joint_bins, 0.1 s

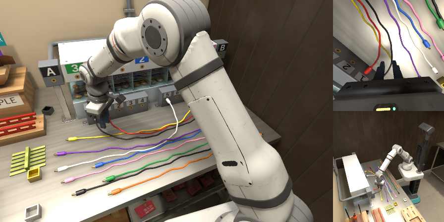R joints -32 40 90 -1 50 -28, 563 309 78, 0 -1 -100, -87 49 0, 21. Torso joints 508. Base. Camera -1 259 615, 71 -25 -65, -28 -96 7

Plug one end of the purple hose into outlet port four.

120 132 122 128 130 120 49 128 128 128 128
